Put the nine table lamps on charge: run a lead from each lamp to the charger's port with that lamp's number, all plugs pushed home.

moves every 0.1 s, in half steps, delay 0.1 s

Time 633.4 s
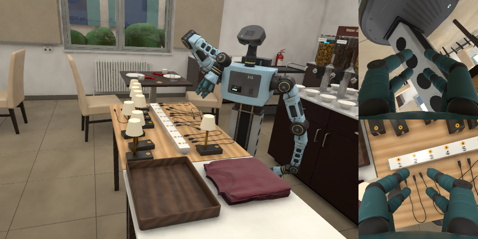C521 R537592602449586493491503600026t519479631i519521631m481521631r481479631e520525664 L673747645439563548421447470017t519517631i519483631m481484631r481517631e694637612

R475482507502500518500e527478510
R485490506e515488506
hold
R498498504
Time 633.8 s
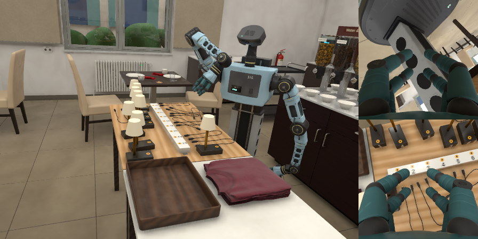C521 R533589603441580494491500600026t519479631i519521631m481521631r481479631e525520666 L673747645439563548421447470017t519517631i519483631m481484631r481517631e694637613

hold
hold
R504526499502494502500e486516480
R507554493501486506500e484522466
R505590493498478514500
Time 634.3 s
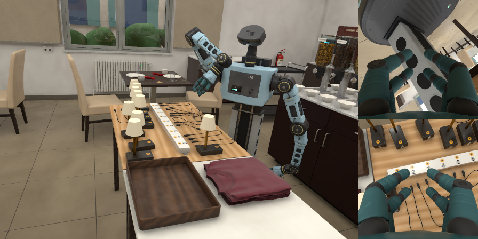C521 R533592602439579493488500599026t519479631i519521631m481521631r481479631e524522664 L673747645439563548421447470017t519517631i519483631m481484631r481517631e694637612

R503616490495474520500
R503634490493468525500
R504642484492466527500
R505644476490462529500e553544384
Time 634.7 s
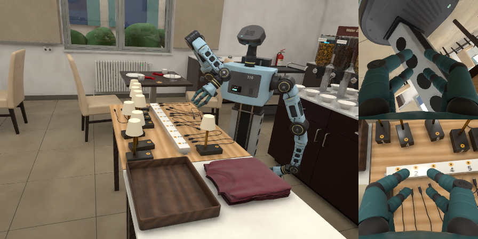C521 R533611600431570482474499596026t519479631i519521631m481521631r481479631e527526652 L673747645439563548421447470017t519517631i519483631m481484631r481517631e694637612

R506642469488460527500
R511640459486458526500
R514636451487458524500
R521624444487460521500e547616399
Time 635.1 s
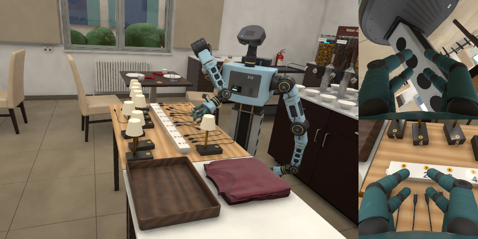C521 R534633593427558463455499589026t519479631i519521631m481521631r481479631e537537632 L673747645439563548421447470017t519517631i519483631m481484631r481517631e694637612

R524608441488466517500e518622424
R524582443491476509500e492608453
R519558448e481586473
R513532465498492500500e481552489
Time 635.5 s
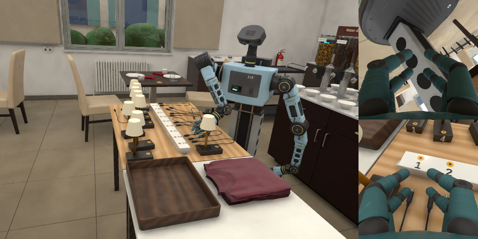C521 R537648583429551451442499582026t519479631i519521631m481521631r481479631e538555622 L673747645439563548421447470017t519517631i519483631m481484631r481517631e694637613

R507514481
hold
hold
hold
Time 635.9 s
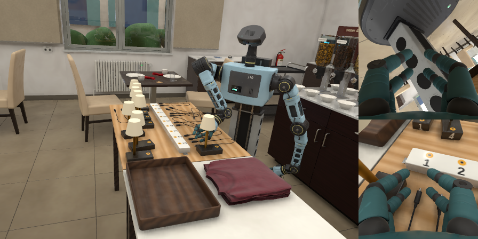C521 R538650580430551449441499581026t519479631i519521631m481521631r481479631e537558621 L673747645439563548421447470017t519517631i519483631m481484631r481517631e694637613

R498500502
hold
hold
R498500502
hold
R498500504
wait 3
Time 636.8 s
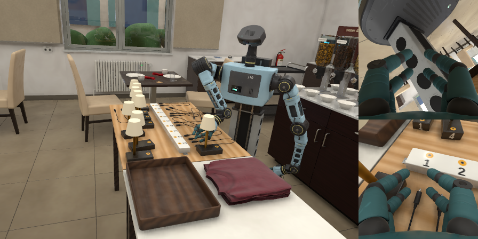C521 R538650580430551449441499581026t519479631i519521631m481521631r481479631e536558621 L673747645439563548421447470017t519517631i519483631m481484631r481517631e694637613

R502506500496496503500e501514496
R504514501493490509500e505528491
R508522501488484515500e506548487
R510526501486482516500e504558486
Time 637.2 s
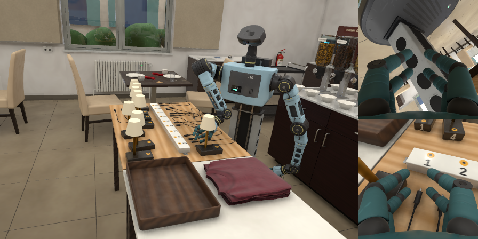C521 R538652580431547445438499578026t519479631i519521631m481521631r481479631e537561620 L673747645439563548421447470017t519517631i519483631m481484631r481517631e694637612

R508534503488486513500e499562490
R506538503e493562495
R501534504e486548500
R499526504t500505500i500494500m500494500r500506500e488538502
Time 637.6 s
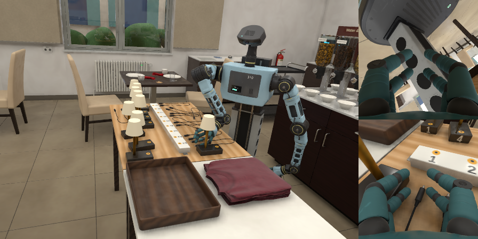C521 R539657580432540439433500574026t519479631i519521631m481521631r481479631e536571619 L673747645439563548421447470017t519517631i519483631m481484631r481517631e694637612

R498518504
R496508503t500505500i500494500m500494500r500506500
R495502505t500505500i500494500m500494500r500506500
R497500508t500505500i500494500m500494500r500506500
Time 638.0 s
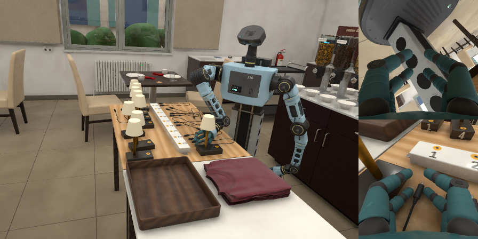C521 R539659580432540439433500574014t519485631i519515631m481515631r481485632e535573620 L673747645439563548421447470017t519517631i519483631m481484631r481517631e695637612

Rt500505500i500494500m500494500r500506500
R498498504t500502499i500497498m500496498r500505498
R498490504t500505498i500491496m500489495r500512495
R498476504t500501500i500500499m500497499r500505498
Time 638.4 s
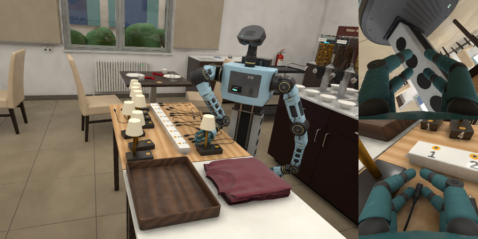C521 R539659581432540439433500574004t519489631i519510631m481513632r481486632e535573620 L673747645439563548421447470017t519517631i519483631m481484631r481517631e695637612

R500456502i500502501m500497499r500504499
R500444502r500505499
R500454502m500495499
Rr500506499
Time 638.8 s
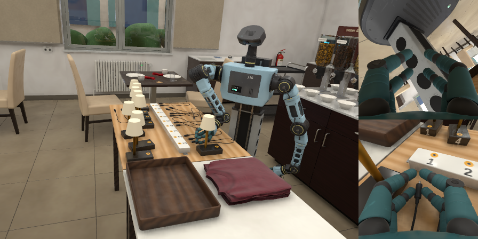C521 R539652581432540439433500574003t519490631i519510631m481513632r481488632e533567621 L673747645439563548421447470017t519517631i519483631m481484631r481517631e695637612

Rm500494498r500506498
hold
Rm500493497
Rm500492497r500507497
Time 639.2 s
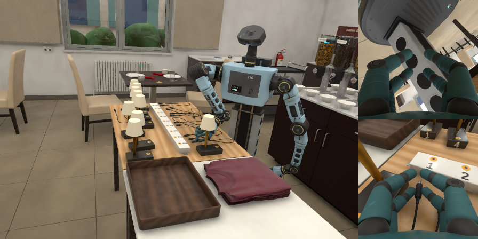C521 R539651581432540439433499574004t519490631i519510631m481513632r481488632e533566621 L673747645439563548421447470017t519517631i519483631m481484631r481517631e695637612

hold
Rm500492497
R496502498502508496500m500491497r500508497
R493506495505516495500
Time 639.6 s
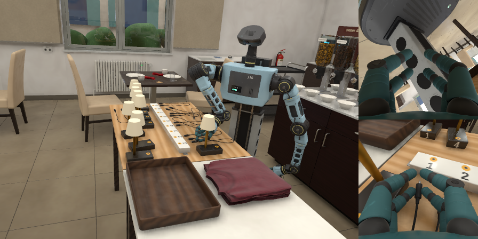C521 R539650581432540439433499574004t519490631i519510631m481513632r481488632e533566621 L673747645439563548421447470017t519517631i519483631m481484631r481517631e695637612

R491510495505528493500m500490497
R488510498505536493500m500490496r500509496
R493508509505544493500
R497504520503546494500m500489495
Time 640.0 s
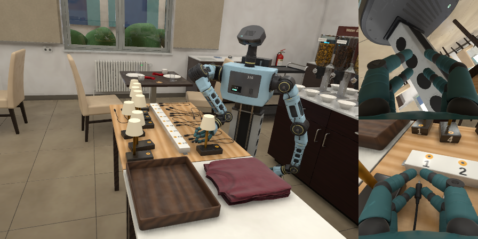C521 R537652580425544451445500583004t519490631i519510631m481512632r481488632e532568621 L673747645439563548421447470017t519517631i519483631m481484631r481517631e695637612

R508502533503548494500r500510496
R518498545501550496500
R527496554501550496500m500489495r500511496
R532496561500550498500e522528489
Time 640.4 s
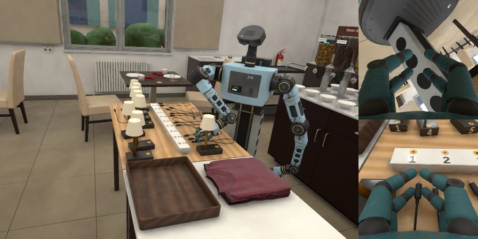C521 R539652586415547475472500596004t519490631i519510631m481512632r481488632e534574620 L673747645439563548421447470017t519517631i519483631m481484631r481517631e695637612

R536496565500550500500m500488495r500512496e534514486
R540496568500550500500e544502484
R542492566500550502500e544504486
R542490562501550504500m500487495r500513495e540504487
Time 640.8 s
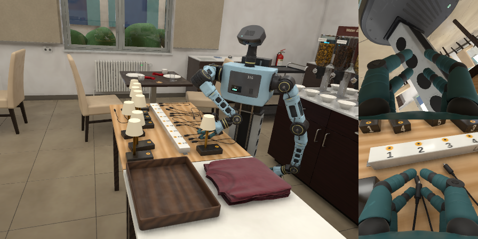C521 R545652597412548499499500600004t519490631i519510631m481512631r481488632e539576618 L673747645439563548421447470017t519517631i519483631m481484631r481517631e694637613

R535494553501546506500e540508487
R525504540503542508500e536516490
R513518524503534510500m500486494r500513494
R500530514503528510500r500514494
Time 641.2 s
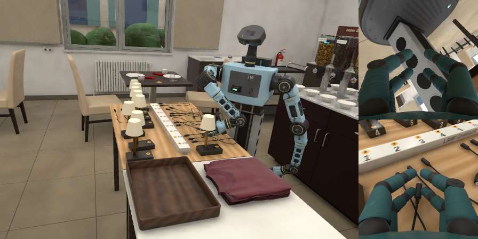C521 R550652604412544520522499598004t519490631i519510631m481512632r481488632e545578616 L673747645439563548421447470017t519517631i519483631m481484631r481517631e694637613

R476532515
R455530522m500485494r500514494
R446524525
R451518524t500494500i500506500m500491494r500508494
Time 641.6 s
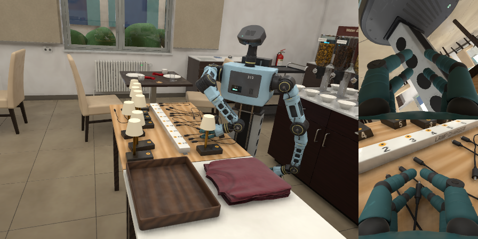C521 R545657607413541527529499596004t519490631i519510631m481512632r481488632e543582617 L673747645439563548421447470017t519517631i519483631m481484631r481517631e694637613

R468510516t500489500i500511500m500497495r500502495
Rm500499495r500500495
Rm500500496r500499497
Rm500502498r500498499
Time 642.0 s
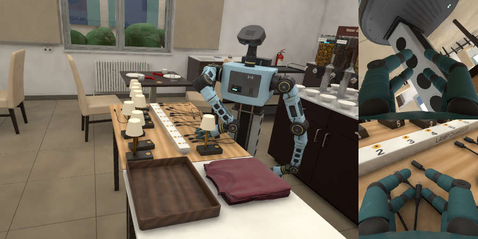C521 R541658609413541527529499596023t519480631i519519631m481513628r481487628e540582618 L673747645439563548421447470017t519517631i519483631m481484631r481517631e694637613

Rm500503500r500497500
R500500502500502500500m500504501r500496501
R506500499501508504500m500506503r500495503
R513500496501514508500m500506503r500495503
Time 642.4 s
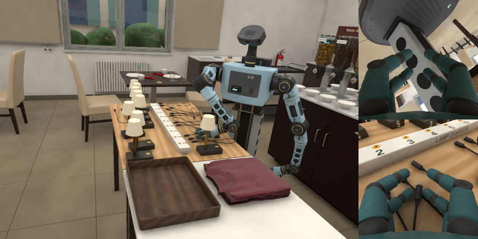C521 R541658609413541527530499596026t519479631i519521631m481516628r481483628e540582618 L673747645439563548421447470017t519517631i519483631m481484631r481517631e694637613

R517500494503518510500
R517500494503518510500
R512500498503514508500m500501501
hold
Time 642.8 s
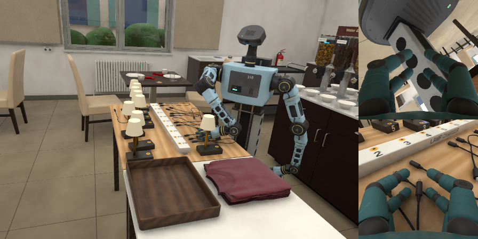C521 R544658607414535537539500592026t519479631i519521631m481521631r481479631e544586617 L673747645439563548421447470017t519517631i519483631m481484631r481517631e694637613

hold
R500498502t500501500i500499500
Rt500506499i500491498m500491498r500508498
Rt500503500i500497500m500497500r500503500
Rt500507498i500489497m500488497r500511497
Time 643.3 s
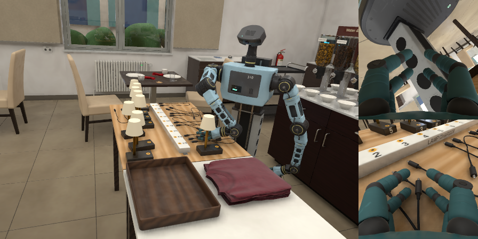C521 R544658607414534538541500591019t519482631i519517630m481518630r481482630e545586617 L673747645439563548421447470017t519517631i519483631m481484631r481517631e694637613

R500500502t500499501i500502501m500501501r500499501
Rt500498501
Rm500505501r500495502
Ri500502501r500497501
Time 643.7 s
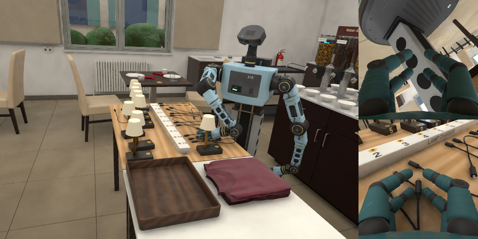C521 R544658607414534538541500591018t519483631i519517631m481516631r481484631e545586617 L673747645439563548421447470017t519517631i519483631m481484631r481517631e694637613

Rr500499500
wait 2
R496500503500502500500
R493500505500504500500
R493504505e500500500
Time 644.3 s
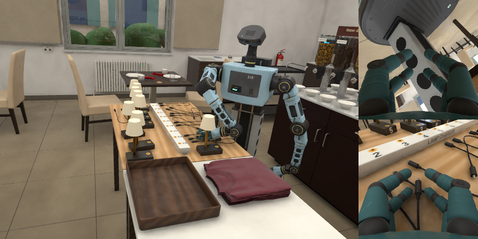C521 R544658607414534539541500591020t519482631i519518631m481518631r481482631e545587617 L673747645439563548421447470017t519517631i519483631m481484631r481517631e694637613

R496508503500504500500e506502499
hold
hold
hold
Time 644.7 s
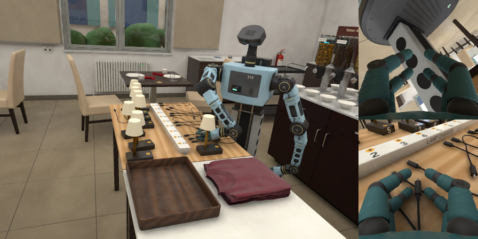C521 R543659608415534541543499590020t519482631i519518631m481518631r481482631e545587617 L673747645439563548421447470017t519517631i519483631m481484631r481517631e694637613

Rt500506500i500494500m500496500r500505500
R500502502
Rt500506500i500494500
Rt500506500i500494500m500495500r500505500
Rt500506500i500494500m500495500r500505500
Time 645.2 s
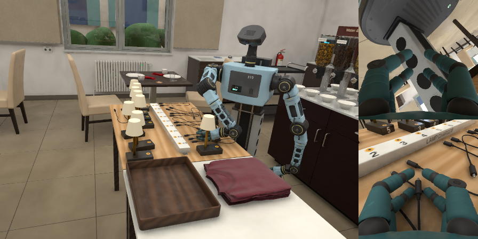C521 R543659608415534541543499590007t519488631i519512631m481517631r481487631e545587617 L673747645439563548421447470017t519517631i519483631m481484631r481517631e694637613

Rt500506500i500494500m500494500
Rt500506500i500494500m500499500r500505500
Rt500506500i500494500m500499499r500499500
R496500501t500496499i500503499m500493499r500500499
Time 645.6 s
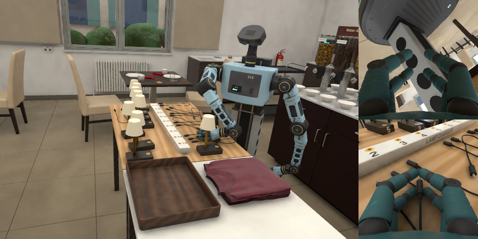C521 R544659608415534541543499590000t519494632i519507632m481516632r481490631e546587617 L673747645439563548421447470017t519517631i519483631m481484631r481517631e694637613

R498490502m500491499
R498476502m500490499
R498458502m500491498e492464497
R498446502m500492498e497448496
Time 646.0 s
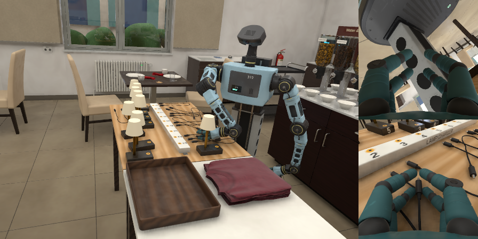C521 R543657608415534540543499590003t519490631i519510631m481512632r481487631e544584617 L673747645439563548421447470017t519517631i519483631m481484631r481517631e694637613

R499454504r500504499
Rm500493497r500506499
R500488502m500493497
Rr500507498
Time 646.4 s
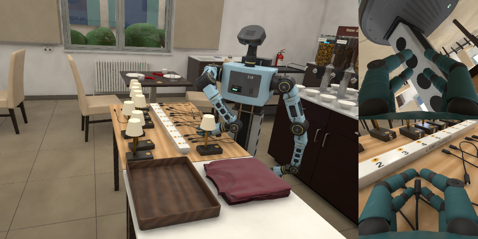C521 R543651608415534540543500591004t519490631i519510631m481511632r481486632e544579616 L673747645439563548421447470017t519517631i519483631m481484631r481517631e694637613

Rm500493497r500508498
Rr500509497
R500500502498500498500r500510497
R496498499495500491500m500493496
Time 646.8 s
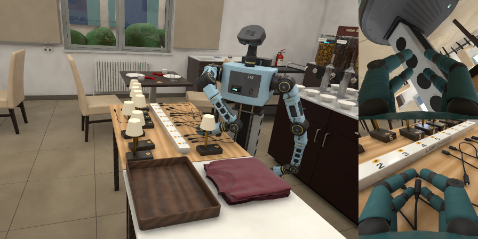C521 R543650608415534540543499590004t519490631i519510631m481511632r481486632e544579616 L673747645439563548421447470017t519517631i519483631m481484631r481517631e694637613

R490498497492500483500m500492496r500511496
R484496496487500472500
R480494495483502463500r500511496
R479490493479502457500m500491496
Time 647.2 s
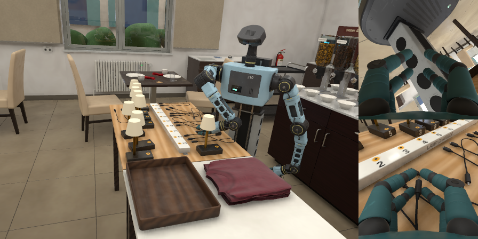C521 R542651607418541539543499590004t519490631i519510631m481512632r481488632e541576617 L673747645439563548421447470017t519517631i519483631m481484631r481517631e694637613

R477486493478504455500m500490496r500511495
R475484493478504455500r500511495
R475484491476506454500r500512495e416456558
R473486488476506454500m500489495e419460564
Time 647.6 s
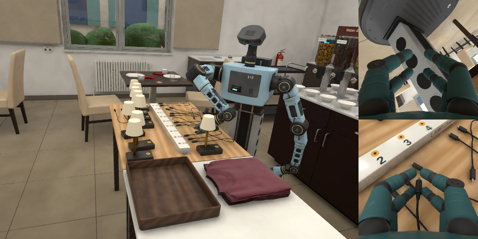C521 R538649605433566533544500590004t519490631i519510631m481512632r481488632e524567626 L673747645439563548421447470017t519517631i519483631m481484631r481517631e694637613

R470488484476506454500e420468570
R466488480476506454500m500488495r500512495e424478575
R463490473476506454500e427486577
R460492467474506454500m500487495r500513494
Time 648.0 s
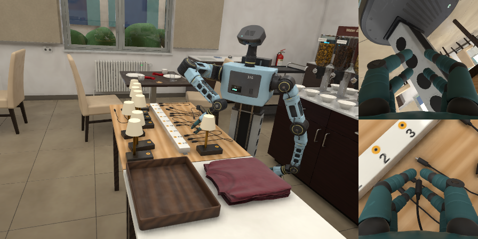C521 R534648602453585525547500588004t519490631i519510631m481512631r481488632e512562637 L673747645439563548421447470017t519517631i519483631m481484631r481517631e694637612

R457494460473506456500
R454496454471506456500
R452498447471506458500m500486494r500513494
R449496441471506458500
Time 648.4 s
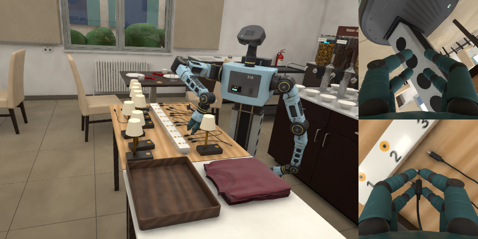C521 R529647597473595515550501587004t519490631i519510631m481512632r481489631e505563646 L673747645439563548421447470017t519517631i519483631m481484631r481517631e694637613

R448496437471506458500m500485494r500514494
R448492437469506458500
R448488435467504459500m500484494
R449480439467502459500e483522536
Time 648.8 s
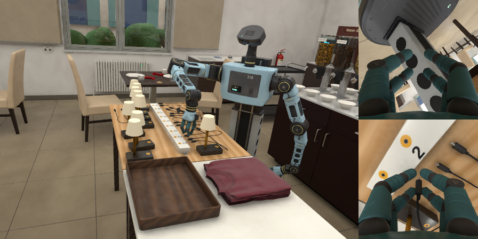C521 R521647585499600498553502585004t519490631i519510631m481512632r481489631e499569656 L673747645439563548421447470017t519517631i519483631m481484631r481517631e694637613

R455474444467500459500 Le500500500
R462470453469500462500m500483493
R468474464470498466500r500515494
R475490475473500472500
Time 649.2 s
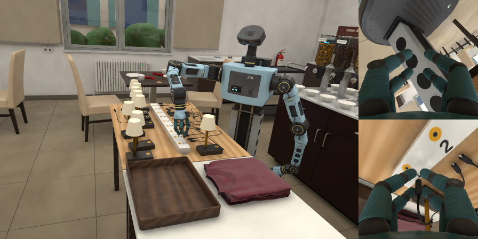C521 R514643576520596482554504584004t519490631i519510631m481512632r481489631e497572661 L673747645439563548421447470017t519517631i519483631m481484631r481517631e694637613

R480504485479500479500m500483492
R487508492486502486500m500483492r500516493
hold
Rm500482492
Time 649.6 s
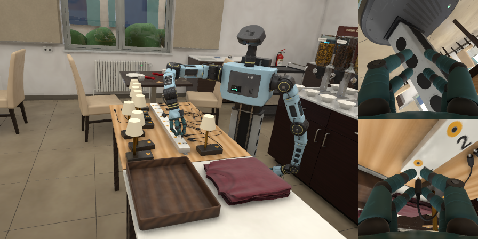C521 R511643573531591471555507583004t519490631i519510631m481511632r481488632e496575663 L673747645439563548421447470017t519517631i519483631m481484631r481517631e694637613

R500500500498500500500
Rm500482491r500517492
hold
R502498502r500518492
R500502502500500498500m500481491
